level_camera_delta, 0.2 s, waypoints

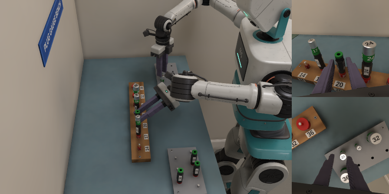R 76 911 1272, 1 100 -1, 58 0 82, 33. L -32 914 960, -81 43 -39, -43 1 90, 31. Base. Camera 991, 0 65 76, 100 0 0

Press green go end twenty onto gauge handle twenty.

R503500505501499501500 L501465500501500500500
